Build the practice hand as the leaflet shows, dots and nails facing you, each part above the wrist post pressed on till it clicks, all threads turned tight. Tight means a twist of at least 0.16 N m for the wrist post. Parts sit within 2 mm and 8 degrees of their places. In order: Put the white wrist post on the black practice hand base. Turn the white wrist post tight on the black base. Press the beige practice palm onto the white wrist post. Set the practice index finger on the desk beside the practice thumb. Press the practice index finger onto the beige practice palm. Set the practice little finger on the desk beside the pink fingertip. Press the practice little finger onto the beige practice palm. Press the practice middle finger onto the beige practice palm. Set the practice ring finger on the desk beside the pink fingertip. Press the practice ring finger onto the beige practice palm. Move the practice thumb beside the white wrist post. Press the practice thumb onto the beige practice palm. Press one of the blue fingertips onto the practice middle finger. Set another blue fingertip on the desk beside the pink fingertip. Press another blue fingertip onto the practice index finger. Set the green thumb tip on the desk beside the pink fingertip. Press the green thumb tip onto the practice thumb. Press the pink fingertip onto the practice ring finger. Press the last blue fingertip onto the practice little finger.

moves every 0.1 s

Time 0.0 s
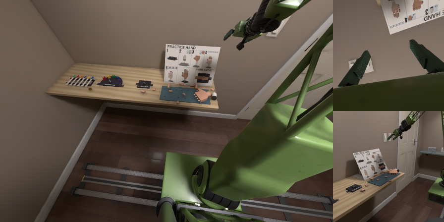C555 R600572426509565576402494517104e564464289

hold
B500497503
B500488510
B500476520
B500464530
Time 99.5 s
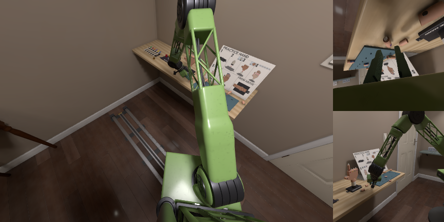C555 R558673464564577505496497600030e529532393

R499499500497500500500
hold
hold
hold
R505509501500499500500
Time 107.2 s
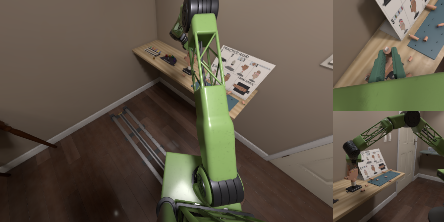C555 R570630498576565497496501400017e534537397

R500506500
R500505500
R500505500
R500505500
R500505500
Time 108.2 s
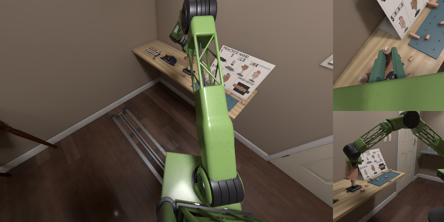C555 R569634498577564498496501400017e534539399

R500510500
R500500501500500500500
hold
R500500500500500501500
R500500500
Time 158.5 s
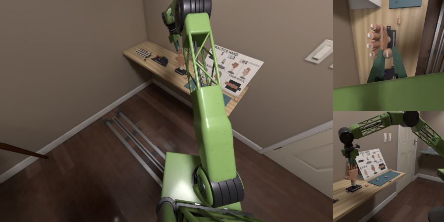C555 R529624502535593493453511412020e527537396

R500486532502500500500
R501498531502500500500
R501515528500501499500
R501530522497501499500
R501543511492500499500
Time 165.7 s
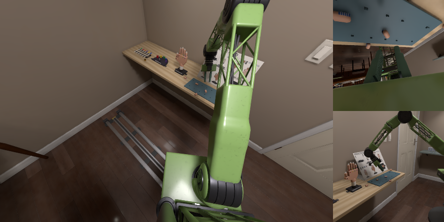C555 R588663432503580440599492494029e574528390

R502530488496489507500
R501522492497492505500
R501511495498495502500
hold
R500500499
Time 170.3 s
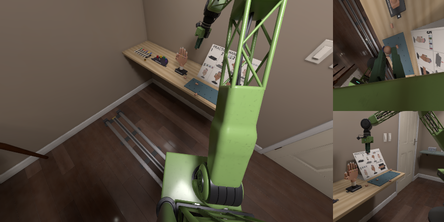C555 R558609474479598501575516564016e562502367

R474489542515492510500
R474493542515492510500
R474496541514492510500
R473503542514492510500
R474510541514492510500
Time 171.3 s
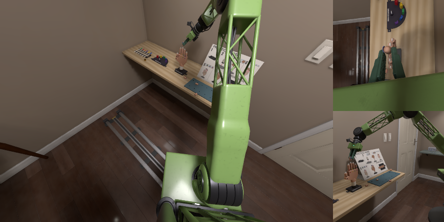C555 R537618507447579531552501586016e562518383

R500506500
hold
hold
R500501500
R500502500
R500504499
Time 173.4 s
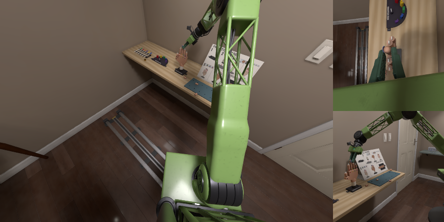C555 R537623507446578531551501586016e563520385

hold
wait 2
R500501500500500500510
R500501500500500500509
hold
hold
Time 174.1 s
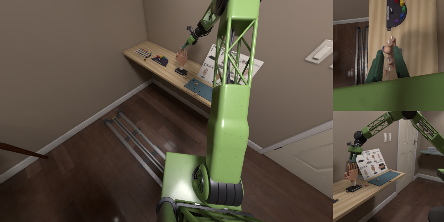C555 R537624507446578531551501586025e563520385

R501497499
R504491498
R508484496499501500500
R511479494496503499500
R512475490493506499500
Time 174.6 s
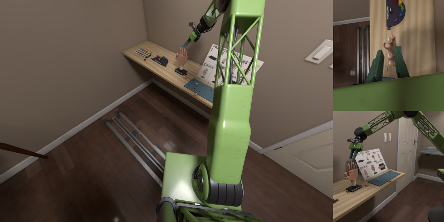C555 R541616505448580530554504584025e564517382

R512474484489509498500
R513476477486511497500
R512482472485511497500
R512489468485511498500
R511494465485512498500
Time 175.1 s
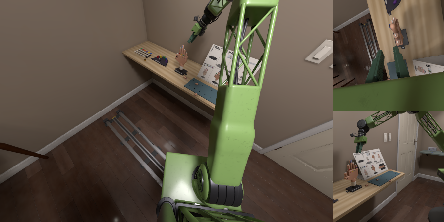C555 R547606491456588519571521568025e564508373

R511499464484512497500
R511503464484511497500
R511508465484511498500
R511510465484511498500
R511513466484511497500
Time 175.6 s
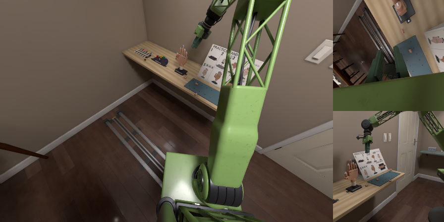C555 R553609471462593501584533543025e565502367

R511516467484512497500
R511517468485512497500
R511519469485511498500
R511521470484511498500
R510523471484511498500
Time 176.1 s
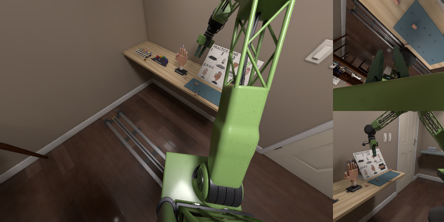C555 R559619454465592483592538512025e568502366

R510524472485511497500
R510525474485512497500
R509526476484512498500
R509527477484511498500
R508528478485511497500
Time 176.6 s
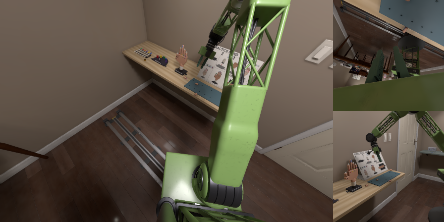C555 R564633441463586465593532482025e572507372

R507529479485511497500
R507530480485512498500
R507532482485512498500
R506531483485511497500
R504532484485511497500
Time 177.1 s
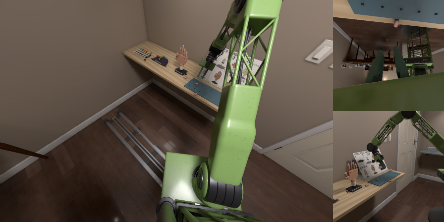C555 R568650430458576451587519454025e578518381

R503533484485512498500
R503533486485512498500
R501533487485511498500
R499532488486510498500
R497528489488509498500
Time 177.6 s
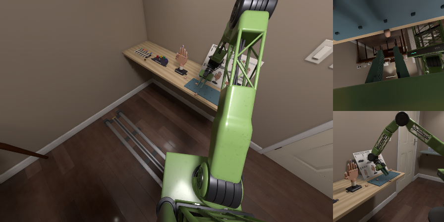C555 R568668423449563442575500434025e584534392

R496521492491508498500
R497513494494505499500
R499506497
hold
hold
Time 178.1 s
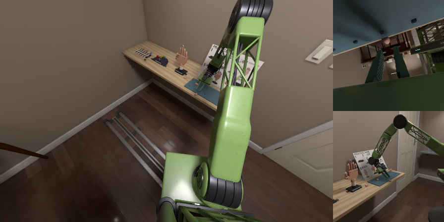C555 R567673421446559440571494430025e586540396

R500500501
hold
R499501500
R498507497505501498500
R495515495510500497500
R494517493509500497500
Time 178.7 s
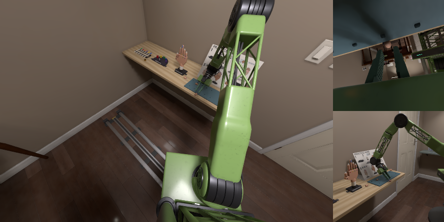C555 R565677420448566446571498429025e585537395

R494517495505500498500
R496511496
R498506498501500500500
R499503499
hold
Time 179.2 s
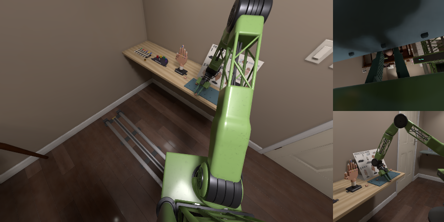C555 R564682418448568448571500429025e584538395

hold
R500500500500500500475
hold
hold
hold
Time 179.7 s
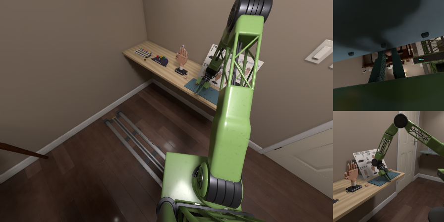C555 R564682418448568448571500429016e584538395

hold
hold
hold
hold
R500493500
R500486500
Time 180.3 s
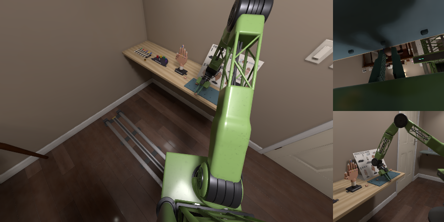C555 R564680418448568448571500429016e584537395

R501482501503499498500
R501483502506497495500
R500482502509494492500
R500482505511493491500
R500483508513493490500
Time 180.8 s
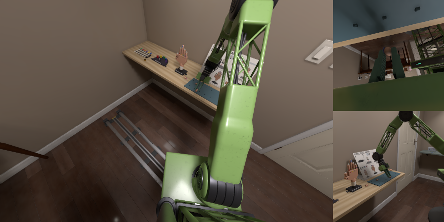C555 R564670420461581455577501436016e578524387

R500485511514492490500
R499487514514492491500
R500489517513492491500
R499492519513492491500
R499493520514491491500
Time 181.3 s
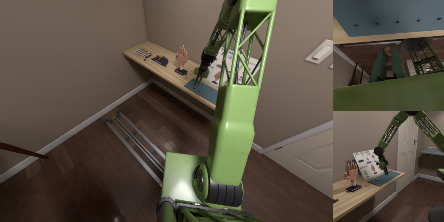C555 R564664428482595473586502449016e568512377

R499495521514491492500
R498495522515491493500
R498496523515491493500
R498497524514491493500
R498498525514491493500
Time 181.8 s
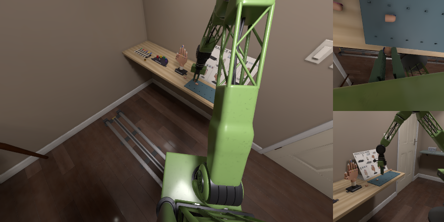C555 R563662440496600495593502463016e561507373

R498499525515491494500
R497499526515490495500
R498501527514490495500
R498502527515490495500
R498503528515490496500
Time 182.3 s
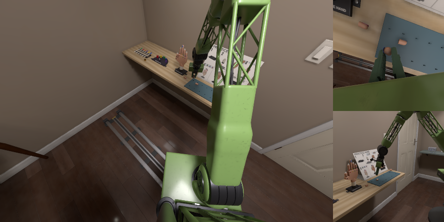C555 R562662456505597525599499483016e557507372

R497504529515490497500
R497506530515489498500
R497507529515488499500
R497510529515488500500
R497515530515488501500
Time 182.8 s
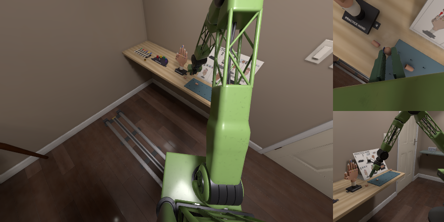C555 R560666472499586551600498505016e557512378

R498520528514488501500
R499526522513488503500
R499530514512488504500
R499529507509491504500
R500524502
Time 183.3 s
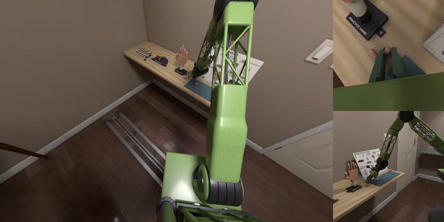C555 R559680480484574565597500523016e564526390

R501514500502499501500
hold
hold
hold
R500501500499500500510
R500501500499500500509
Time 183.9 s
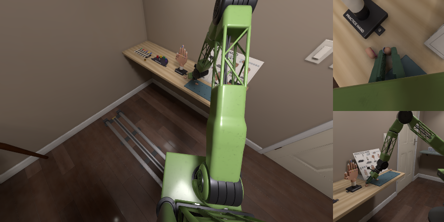C555 R559681480483573566597501524016e565529392

hold
hold
R500499499
R501495497
R502491494
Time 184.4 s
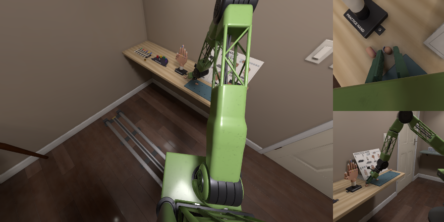C555 R559680480483574565597501524025e565529392

R503488493499500499500
R502488493497502497500
R502489494493504494500
R501491497490506493500
R501491499488507493500
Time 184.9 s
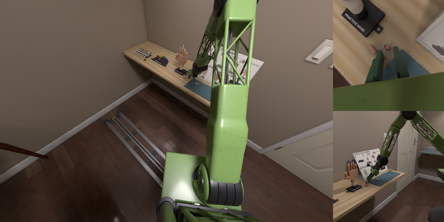C555 R560675477492580559598496519025e562522386

R500491500487507494500
R499492501488506496500
R500493502489505498500
R499495504488505500500
R498498505486506501505
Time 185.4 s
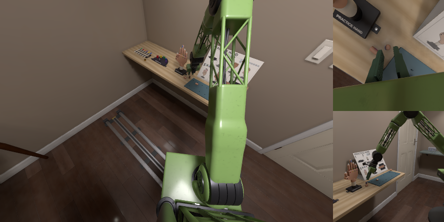C555 R560671478503593537599494508025e556519385

R498502503487505502500
R499505501489504503500
R501506500491503504500
R500505500493502503500
hold
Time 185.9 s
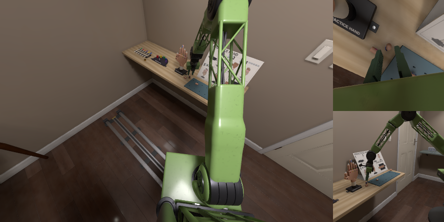C555 R559673478500598521600500503030e557524389

hold
hold
R501511502500502500500
R501520503500503500500
R500523503
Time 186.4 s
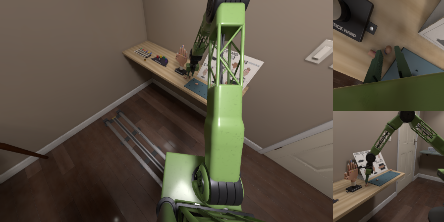C555 R559679479500598520600500500030e557527391

R500516502
R500511501
R500507501
hold
R500501500
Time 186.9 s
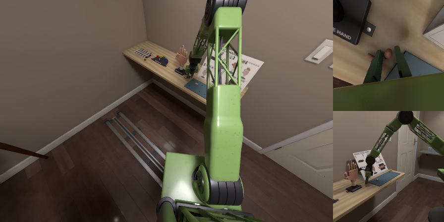C555 R559683480500598521600500500030e557531394

R500500500500500500470
R500500500
hold
hold
hold
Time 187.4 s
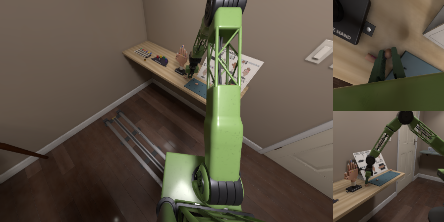C555 R559683480500598521600500500016e557531394

hold
hold
hold
R500493500
R500486500
R500477500500499500500
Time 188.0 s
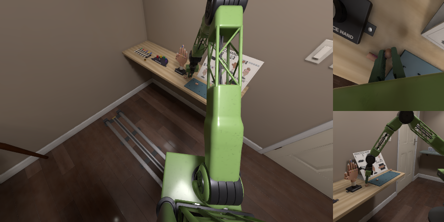C555 R559680480500598521600500500016e557529393

R500471501500496500500
R499460501499493500500
R497452503499491499500
R495450505500490499500
R494450507501489499500
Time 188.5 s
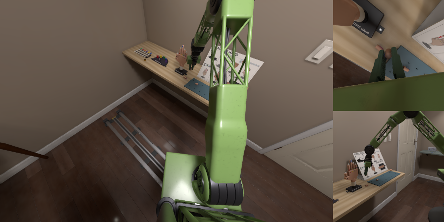C555 R558658481498598520599499514016e557518383

R493451510501489500500
R491452512501488500500
R489453514501488500500
R487453516502488499500
R485455519502488499500
